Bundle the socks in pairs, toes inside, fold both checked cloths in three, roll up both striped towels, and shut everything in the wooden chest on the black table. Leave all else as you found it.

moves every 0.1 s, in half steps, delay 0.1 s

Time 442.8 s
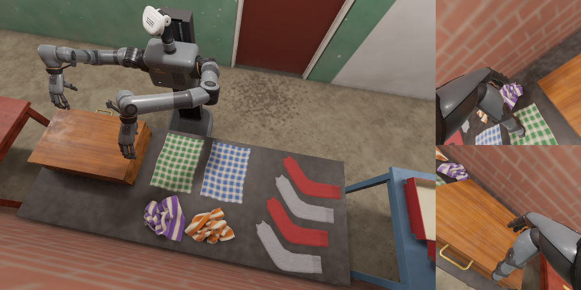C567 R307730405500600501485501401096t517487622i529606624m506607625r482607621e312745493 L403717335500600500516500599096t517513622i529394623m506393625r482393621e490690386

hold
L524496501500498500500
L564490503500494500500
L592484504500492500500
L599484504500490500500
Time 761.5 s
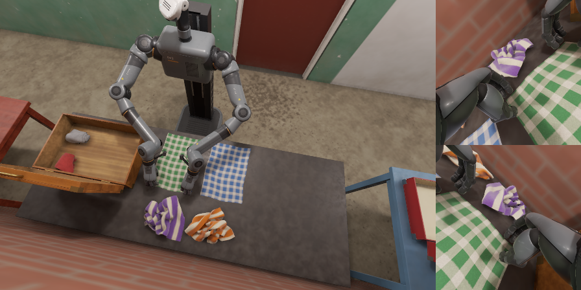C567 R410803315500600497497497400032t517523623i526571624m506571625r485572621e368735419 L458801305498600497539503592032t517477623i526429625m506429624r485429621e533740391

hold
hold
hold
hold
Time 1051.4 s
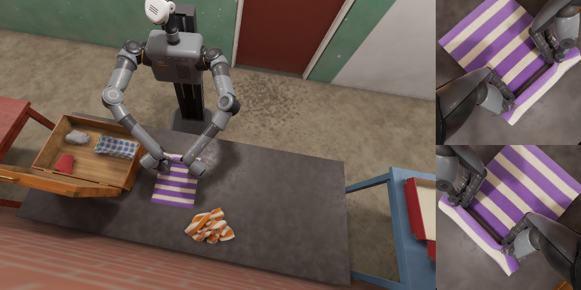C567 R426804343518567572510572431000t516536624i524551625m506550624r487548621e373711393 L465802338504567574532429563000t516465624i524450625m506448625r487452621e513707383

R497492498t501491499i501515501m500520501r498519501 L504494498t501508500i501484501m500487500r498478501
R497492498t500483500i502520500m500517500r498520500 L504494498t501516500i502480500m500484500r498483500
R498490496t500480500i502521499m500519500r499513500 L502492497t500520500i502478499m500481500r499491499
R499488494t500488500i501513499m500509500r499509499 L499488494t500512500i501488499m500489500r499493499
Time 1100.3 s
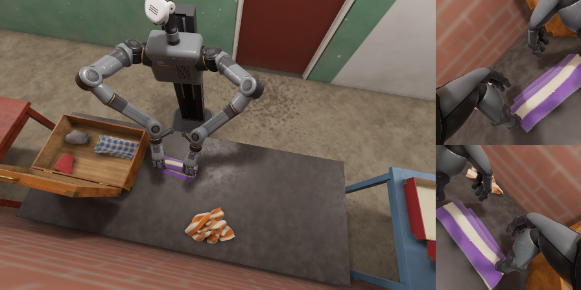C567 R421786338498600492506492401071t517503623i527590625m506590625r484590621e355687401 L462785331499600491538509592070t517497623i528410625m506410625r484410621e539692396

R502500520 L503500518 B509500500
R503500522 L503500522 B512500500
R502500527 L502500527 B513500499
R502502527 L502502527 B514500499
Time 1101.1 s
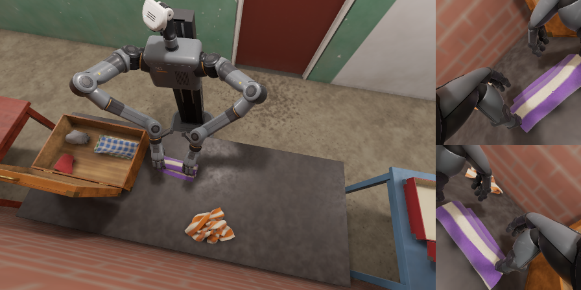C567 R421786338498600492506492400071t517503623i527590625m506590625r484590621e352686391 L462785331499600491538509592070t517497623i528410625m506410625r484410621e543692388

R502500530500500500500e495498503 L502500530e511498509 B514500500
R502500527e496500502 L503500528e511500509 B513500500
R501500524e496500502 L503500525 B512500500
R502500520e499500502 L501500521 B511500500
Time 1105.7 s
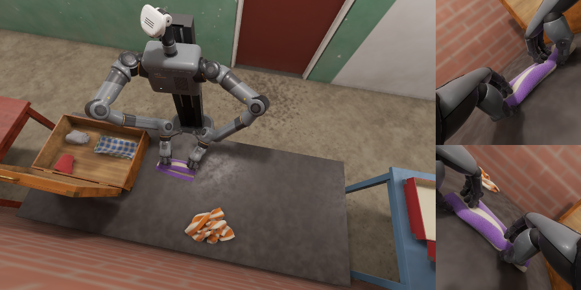C567 R426806346498596471494471404026t517525624i525568624m506568624r486567621e356715377 L462804339479590461543544579025t517474624i525433625m506433625r486432621e552717388

R496514492t500505500i500496501m500497501r501494500 L496506492t500495500i499507500m500505500r500504500
R496514492t500506499i500496500m500496500r501494500 L496506492t500494500i499508500m500505500r500504500
R496514492t500507499i500495500m500496500r501494499 L497506490i499508499m500506500r500504500
R495516493t500503499i499494500m500496501r501493499 L499508492t499494500i499509499m500506500r500504500
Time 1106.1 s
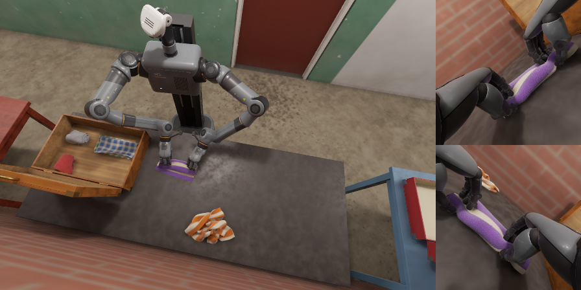C567 R426805344498596471494471404020t517527624i525564625m506564624r486562622e356715377 L462804337479589461543545578015t518471624i525439626m506438625r486437621e551717387

R495516493i500501500m500497501r501493499 L499508492t499493499i499509499m500506500r500504500
Ri500501500m500496501 Lt499497499i500504499m500506499r500504500
Rm500496501r501494499 Lt500487496i499509497m500504498r501507500
Ri500500501m500501500r500498499 Lt502471490i499517493m500508496r501510500
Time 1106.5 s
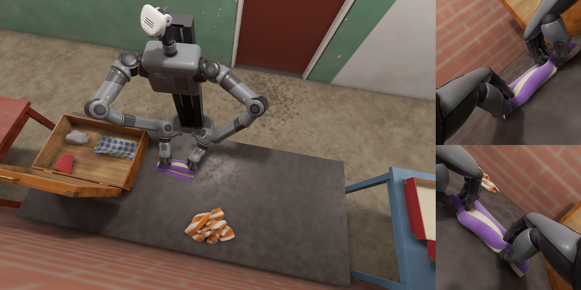C567 R426805344498596471495471404018t517526624i525561624m506560624r486558622e355714377 L461804337478589461543545578011t517470625i524444626m506442625r486441621e551717387

Rt501520495i499492498m500497498r500496499 Lt505458480i498525488m500512494r501509500
Rt503535487i499484494m500492496r500495498 Lt505458478i498526487m500513494
Rt505543479i498478490m500489495r501493497 Lr501508496
Rm500488495 Lr501508496
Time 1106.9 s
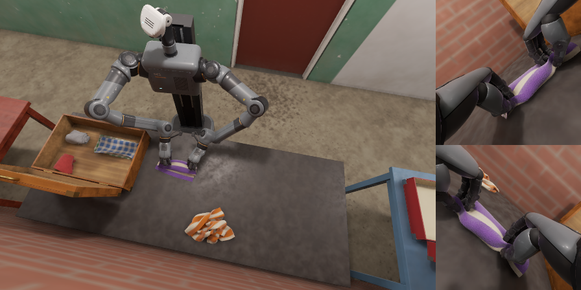C567 R426805343498596471495471404009t517534623i525560624m506559623r487556621e355714377 L461804337478589461543545578003t518464624i524445625m506443624r487448622e551717387

Rt506535481 Lt505460477i498527486m500514493
Ri498478490 Li498528486r500505498
Rt506535481m500487495 Lt505460477
Ri498477490
hold
Lt505459477m500514494
Rt506536481m500486495
Le509518515
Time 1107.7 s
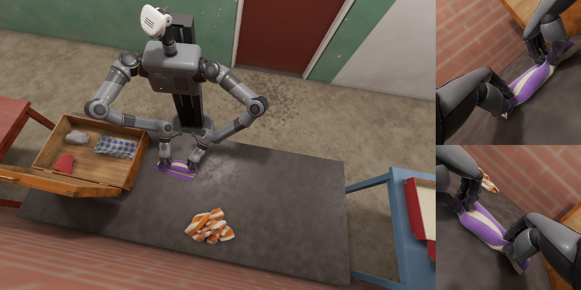C567 R426805343498596471495471404007t516536622i525559624m506559624r487556621e355714377 L461804337478589461543545578003t518464624i524445626m506443625r487450620e551717387

Ri498477490 L501510498i498528486m500514493e519534531
Le522544540
Le517544539
Ri498476489m500486494 Le516542541
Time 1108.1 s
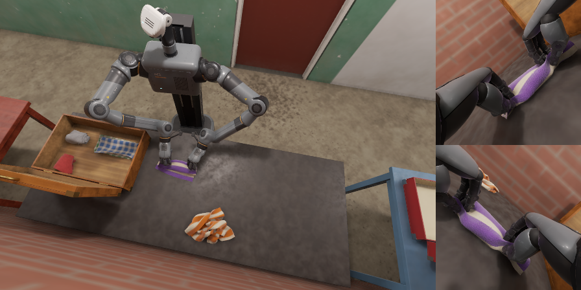C567 R426805343498596471495471405007t516536622i525559624m506559624r487555621e355714377 L461804337479589461543545578003t518464624i524445626m506444625r487451620e555725394

Rt506537480 Li498528486e515544542
Le512544543
Le509544543
Le505546545
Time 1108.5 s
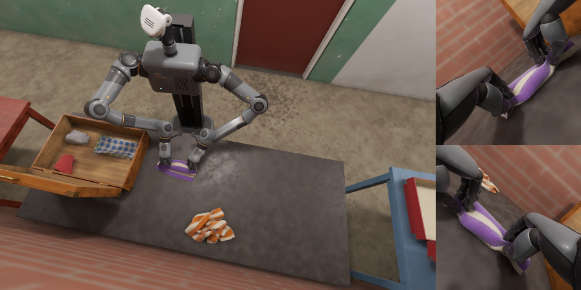C567 R426805343498596471495471405007t516536622i525558624m506559624r487555621e355714377 L461804337479589461543545578003t518464624i524445626m506444625r487451620e557734403

Li498528486e504546547
L503512500e500548548
Le497548549
Le493550551
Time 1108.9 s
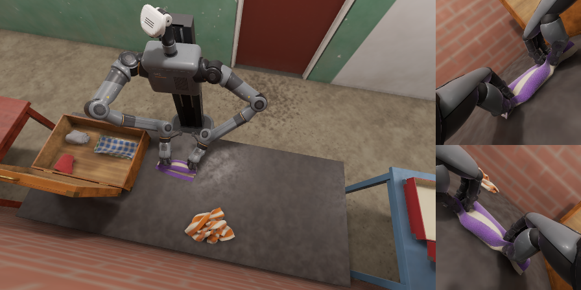C567 R426805343498596471495471405007t516536622i525558624m506559624r487555621e355714377 L461804337478589461543545578003t518464624i524445626m506444625r487451620e557743413

R494516501506502499500 L501508498504500498500e491544544
R492502497514502498500 L501498493514500496500e499504502
R491488493524500496500 L500486487523500493500
R490484487526500493500m500486494e478456508 L499482482529498492500i498528486
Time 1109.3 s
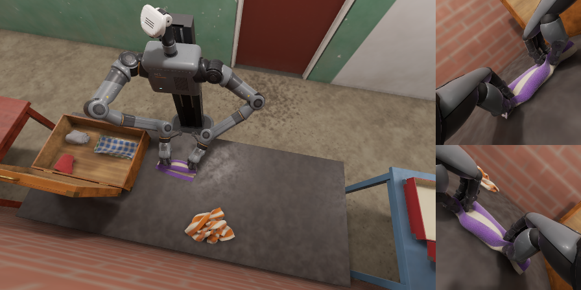C567 R426804343499597476494476403006t516536622i524558624m506558624r487555620e353711378 L461803336480592466544539581002t518464624i524446626m506444625r487451620e557744413

R491484483525500494500 L497482478529498492500t506458477r500504498
R490484477525500494500t506538480 L496482473527500491500
R488484473525500494500 L495482471527500491500i498528486
R488486467525500494500m500487494 L495484465529500492500
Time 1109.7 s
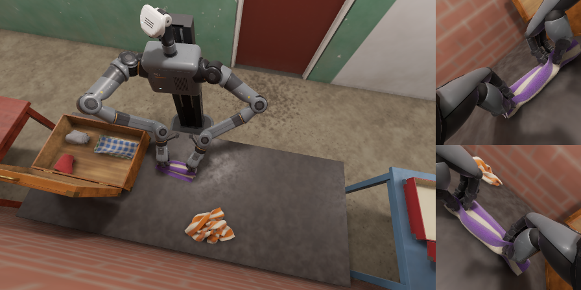C567 R424801340504600495493495400005t516535622i524557624m506557624r487553620e350703380 L460799332485598486545519587002t517465624i524447626m506445624r487453619e555733400

R487488464525500494500m500486494 L493486461529500492500m500513494
R487490462525500494500t507539479i498477489 L492488458527500491500t506457476
R485490460525500494500e511468499 L491490457527500491500m500513494
R487492459525500494500e517470495 L490494454528500494500t506456476
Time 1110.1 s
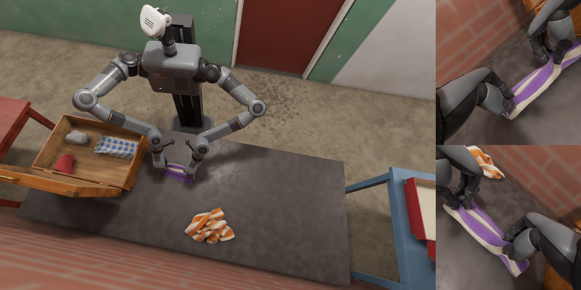C567 R422798333508599513493513401005t516535623i524556624m506556624r487552619e350697381 L459796325490599507546498589002t517465624i524447626m506446624r487454619e549726388

R488496457524500496500e522476492 L490498454528500494500
R488500457524500496500e527484488 L492498453527500491500
R487502459525500494500e528492487 L490502454527500491500i498527486m500513494
R488504460525500494500t507540479 L491504457527498491500
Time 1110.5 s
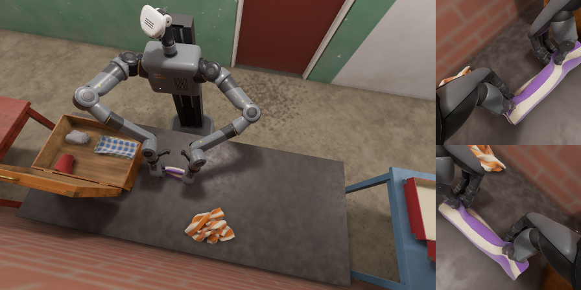C567 R420798324512595530494531405005t516535623i524556624m506556624r487552619e356694378 L457796316495596528546478586002t517465624i524448625m506446624r487454619e539723377

R490506461523500493500m500487494 L492508458526498493500
R491510467523500493500 L493512464526500493500i498527486
R491512470525498494500 L495514468526500493500
R491514475525498494500i498477489m500486494 L494514472527500491500
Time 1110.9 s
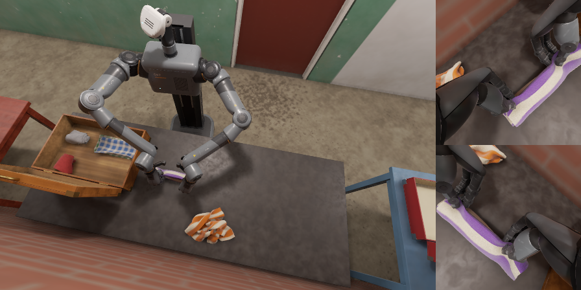C567 R418799317517587546495547412004t516535623i524555624m506556624r487552619e361700375 L455797308499588547544458580002t517466624i524448625m506446624r488454619e525724369

R494516482524500496500t507541478 L495518478527500491500
R496518486522500495500 L498518483526500493500
R497518490522500495500 L500518490523500493500
R498512496515500497500 L501512496514500496500
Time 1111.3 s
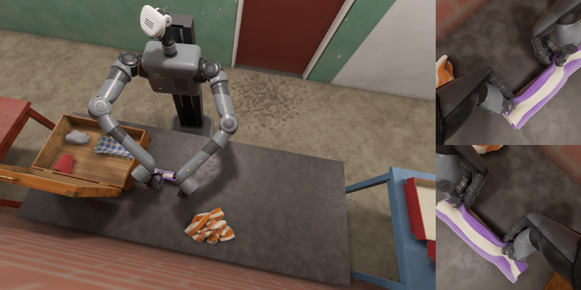C567 R417802314520577560498562421004t516535623i524555624m506555624r487551619e367710373 L454800305503577564541441569002t517466624i524449625m506447624r488455619e508727364

Ri498477489 Lt506454475
hold
hold
Rt507542477m500486493 L501500498
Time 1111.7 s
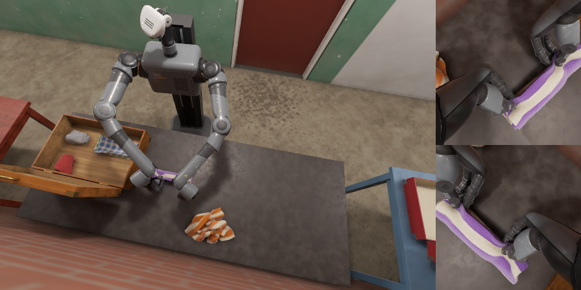C567 R417803313520574564498565424004t516534623i524554624m506555624r487551619e368711373 L454801305504574567540437567002t517466625i524449625m506447624r488455619e506727364

Rt507541479i498478489m500487494r500499500 Lt506456477i498525487r500500501
R497498500t504525492i499493498m500501500r499511504 L501498498t503472490i499509497m500497500r499486505
R497494500t501486503i502525504m500529503r497530506 L501494498500500500500t500513502i502474504m500469504r497460506
R498494499t501460500i504539502m500543501r496545503 L502492497t500541499i504454501m500457502r495447502
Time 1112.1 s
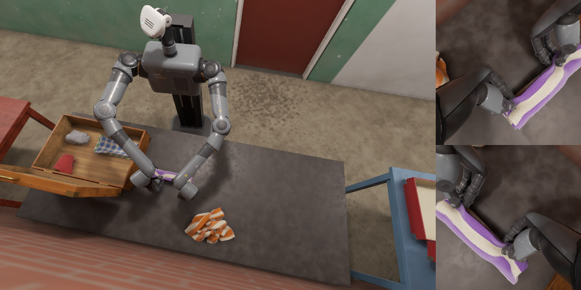C567 R417803313520574564498565424006t516535624i524556625m506557625r487557621e368711373 L454801304505574567540437567003t517464624i524447626m506443625r487448622e506727363

R500494497t501453498i504546497m500545498r496542498 L500492497t500550497i505449496m500455498r496459499
R501490496t500460495i503532495m500527497r497527496 L497492495t500539496i503466495m500473497
R498494493t500483497i502515497m500521497r498522495 L498496493t500516496i501486496m500485497r498483498
R497498488t500495499i501507498m500516497r498517496 L496498489t500504499i500498499m500490498r498484496
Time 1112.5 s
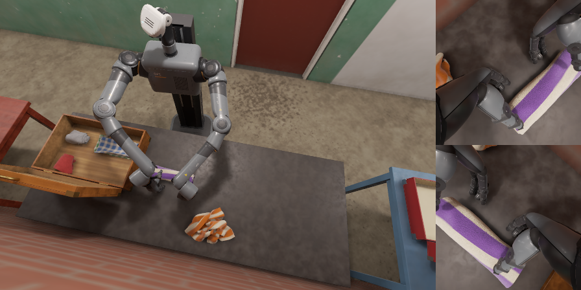C567 R417800314520575563498565424095t517489623i529603624m506598625r483595623e368710373 L454798304505574567540438567095t517510622i529396624m506400625r483406624e505726363

R497496488i500501500m500514497r498516496 L496496489m500492498r498483495
R497494490i500499500m500512497r499514496 L496494492m500494499r498483494
R498492493498498499500t500501500m500509498 L498490493500502500500m500499500r499486495
R499486494492496501500m500504499e493476502 L497484495490504497500m500503501r499490497e517482495
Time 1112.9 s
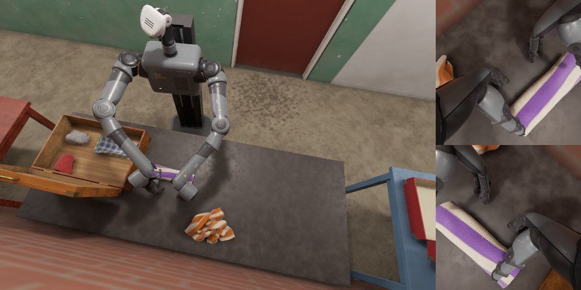C567 R417798311520575563498565424096t517488622i529604624m506611623r482609620e368709373 L454796302505574567540437567096t517511622i529396624m506391624r482392619e504725363

R500476497483494505500m500498501 L495476496479506494500m500504501r500498500
R502468501479492507500m500493502r501494502 L499470502475508493500r501507503
R502468504477492507500m500492502r501492503 L499468504474508494500r501510503
R500474510474494507500r501492503 L501474511473504499500
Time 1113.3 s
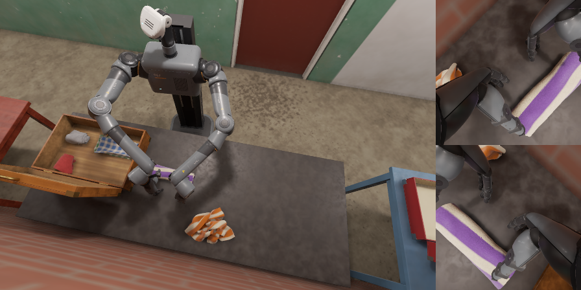C567 R416793310514583555500555417096t517489622i529604624m506609624r482611619e364700374 L453791301511583555541446573096t517511622i529396624m506394624r482389619e513719363

R501480518471498508500 L503480518472502506500r500504501
R503482525470500509500 L506484525471500508500
R504480527471500508500 L507484526470500509500
R504480527469500506500e484460518 L506484525470500509500
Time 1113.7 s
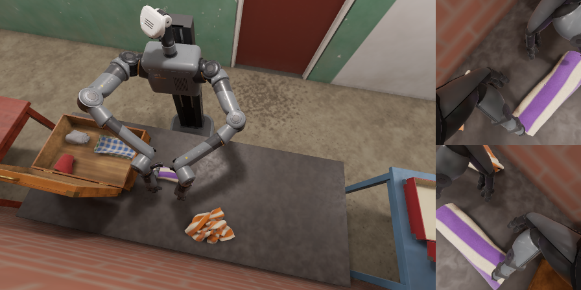C567 R417789314508593535499536407096t517489622i529604624m506606624r482605621e358689378 L454787304509593535543464583096t517511622i529396624m506395625r482395621e528717369

R502484527469500506500e484468518 L506486525471500508500
R502494530471500508500 L505494529471500508500
R504502534469500506500 L507502533471500508500
R505504535469500506500 L508504535470500509500
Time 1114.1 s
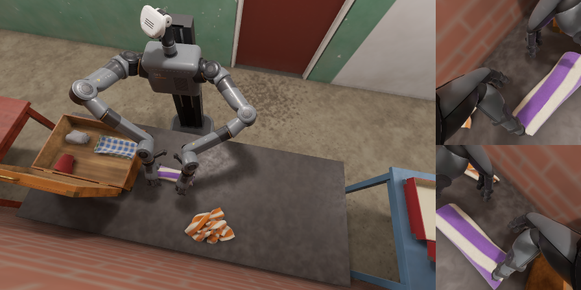C567 R417786319503599514498514401096t517489622i529604624m506605624r482605621e354685381 L455785310504599513544487589096t517511622i529396624m506395625r482395621e540717376

R504504534469502506500 L509506533471500508500e540514537
R502504520 L505504522482500503500
R501502506494500501500
hold
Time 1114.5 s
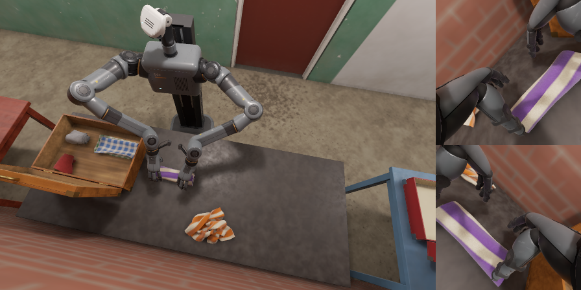C567 R418787324499600497497497400096t517489622i529604624m506605624r482605621e351688382 L456785315499600496545504589096t517511622i529396624m506395625r482395621e545719382

hold
hold
hold
hold
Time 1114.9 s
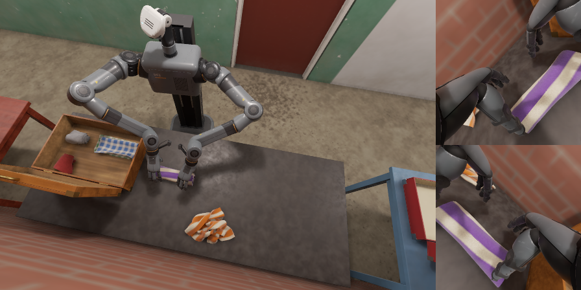C567 R418787324499600497497497400096t517489622i529604624m506605624r482605621e351688382 L456786314500600496545503589096t517511622i529396624m506395625r482395621e545719382

hold
hold
hold
hold
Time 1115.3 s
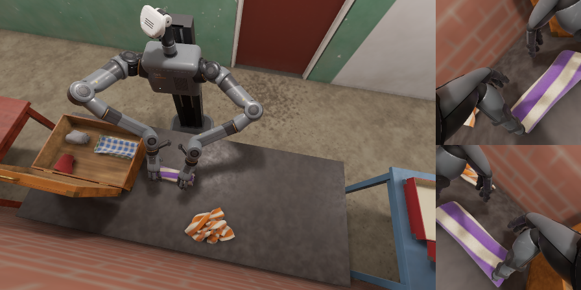C567 R418787324499600497497497400096t517489622i529604624m506605624r482605621e351688382 L456786314500600497545503589096t517511622i529396624m506395625r482395621e545719381

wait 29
R500518503 L501518506502498501500
R501536506503500500500 L500538510503496500500
R502546507506500499500e509524489 L498546512504496498500
R503542505504500498500e512522489 L498542512506496499500
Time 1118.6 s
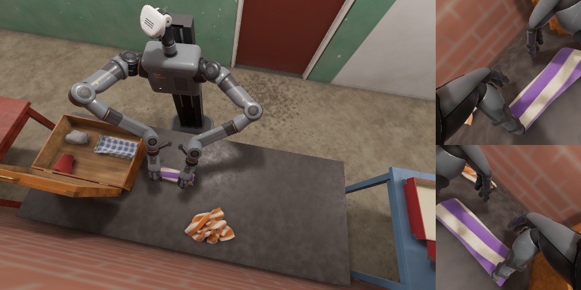C567 R418792325499600498497498400096t517489622i529604624m506605624r482605621e352692381 L456791316500600498543502590096t517511622i529396624m506395625r482395621e545723381

R503536505 L501536508
R500528503 L499528504
R499526502 L500526503
R499526502 L500524500
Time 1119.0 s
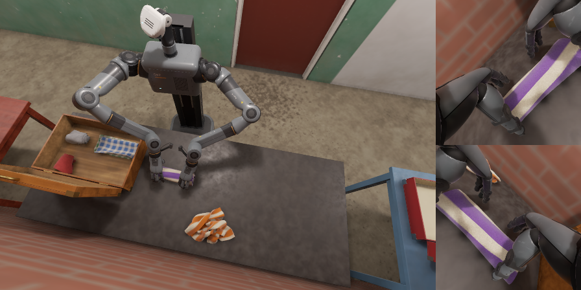C567 R418800326500600500497500400096t517489622i529604624m506605624r482605621e353697379 L456798317500600500542500591096t517511622i529396624m506395625r482395621e544726382

R500526500 L499524502
R500526500 L499524502
R502526501 L502522501
R502524501e507512495 L502522501
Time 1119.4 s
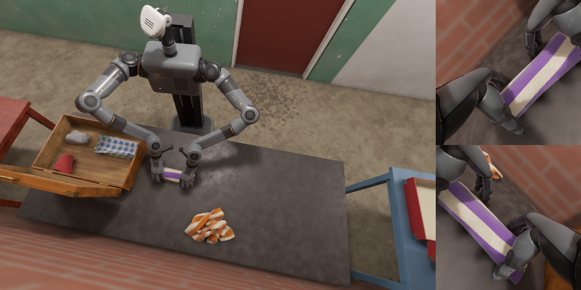C567 R418805326500600500497500400096t517489622i529604624m506605624r482605621e353702378 L456804317500600500542500591096t517511622i529396624m506395625r482395621e543729382

R499514502 L500514500
R500504500
R500500500
hold
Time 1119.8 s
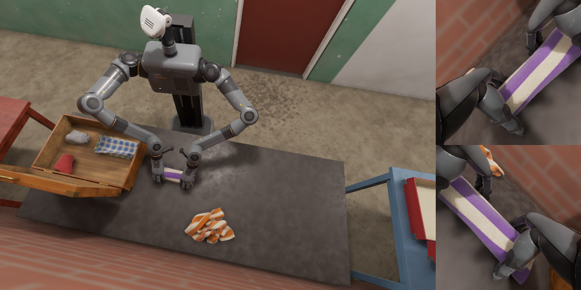C567 R418808326500600500497500400096t517489622i529604624m506605624r482605621e354702378 L456806317500600500542500591096t517511622i529396624m506395625r482395621e542731382

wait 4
Rt500510501i499492501m500495500r500496500 Lt500491501i499508501m500505500r500505500
Rt500515501i499487501m500489500r501490500 Lt500485501i499514501m500510500r501511500
Rt500516501i499486500m500487500r501488500 Lt500484501i499515501m500512500r501513500
Rt500514500i499488500m500487500r501488500 Lt500487500i499513500m500512500r501512500
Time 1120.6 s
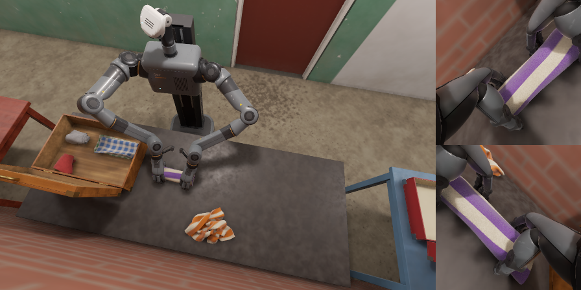C567 R418808326500600500497500400076t517502623i528592625m506596624r483596621e354702378 L456806317500600500542500591075t517498624i528409625m506403625r483405621e542730382

Rt500514500i499488500m500487500r501488500 Lt500487500i499512500m500512500r501512500
Rt500515500i499487500m500488500r501488500 Lt500485500i499512500m500512500r501512500
Rt500514500i499488500m500488500r501488500 Lt500486500i499512500m500512500r501512500
Rt500510500i499488500m500488500r501488500 Lt500489500i499512500m500512500r501512500
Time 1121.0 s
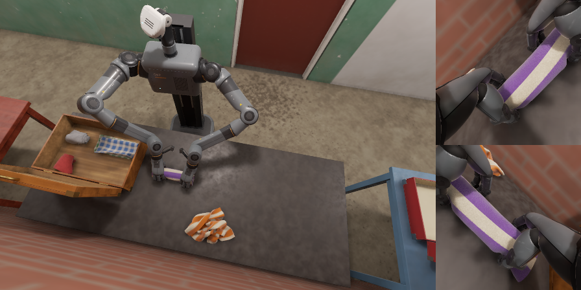C567 R418808326500600500497500400045t517518623i526578625m506581624r484582621e354702378 L456806317500600500542500591046t517483624i526422625m506418625r484419621e542730382

Rt500502500i500495500m500488500r501488500 Li500505500m500512500r501511500
Rt500501500i500495500m500495500r500495500 Lt500498500i500505500m500505500r500505500
Rt500502500i500497500m500496500r500495500 Lt500498500m500505500r500504500
Rm500498500 Lt500490498i499508499m500503499r501506500
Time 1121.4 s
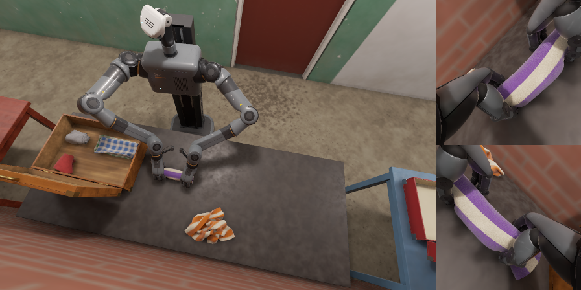C567 R418808326500600500497500400034t517521624i526571625m506571624r485572621e354702378 L456806317500600500542500591033t517478624i526429625m506427625r485429621e542730382

Rm500499500r500495500 Lt502475493i499515496m500508498
Rt501518495i499489497m500494498r501494500 Lt503467488i498520494m500510497r501506500
Rt502531490i499482495m500491497r501494500 Lt502478493i499514496r500505500
Rt502527491 Lt501491497i499508498m500504499r500505500
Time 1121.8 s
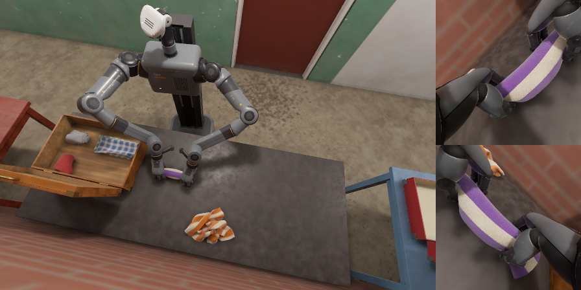C567 R418808326500600500497500400016t518533621i525564623m506566623r486566621e354702378 L456806317500600500542500591011t518463620i525437623m506434623r486435621e542730382

Rt501513496i499491498m500495499r500496500 Lt500497500i500506499m500502500
Rt500504499i500494499m500497500r500496500 Lt500500501i500504500r500504500
Rt500500501i500496500m500498501 Lt500501501i500503500m500501501
Rt500499501i500497500r500497499 Lt500501501r500503500
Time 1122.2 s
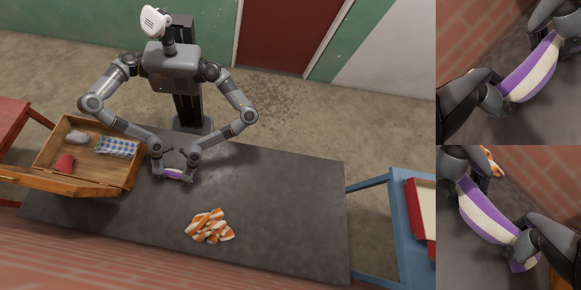C567 R418808326500600500497500400014t518533622i525563624m506565624r486562622e354702378 L456806318500600500542500591015t517468623i525437624m506435624r486439621e542730382

Rt500498501i500498500r500497499 Lr500503499
Rr500497500 Lt499500500i500502500
Rt500499501
Rt499499500i500499500 Lt499500500r500502500
Rt499499500
hold
Lt500499500i500501500
hold
Lt500499500
Ri500499500
Rt500500501
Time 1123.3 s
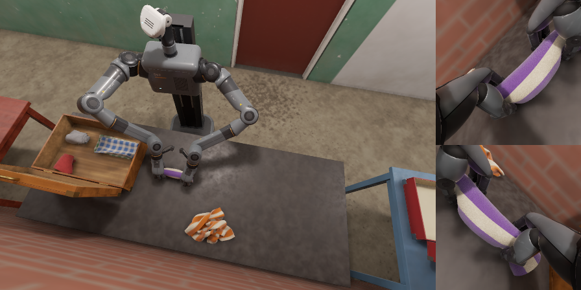C567 R418808326500600500497500400020t517527624i525564625m506564624r486558621e354702378 L456806317500600500542500591018t517471624i525437625m506435624r486442621e542730382

hold
hold
Rr500499499
Rt500502499m500499500r500498499
Ri500498500
Rr500499500
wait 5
R500488500 L500488500
R498476499 L500476500
R498468499 L498468499
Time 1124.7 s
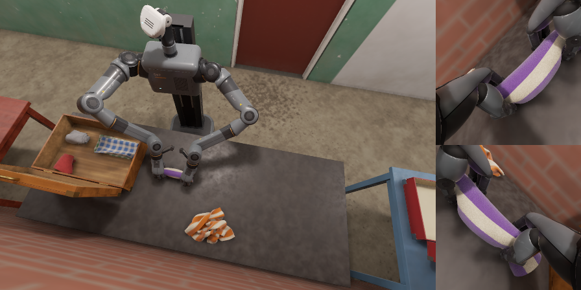C567 R418806326500600500497500400019t517528623i525563625m506563624r486558621e354701378 L456804317500600500542500591018t517471624i525437625m506435624r486442621e543729382

R499468502 L497468500
R500468500500498500500 L497468500500502500500e504476495
R498466499 L497466500r500501500
R491456498500496500500e490462513 L493456502500498500500
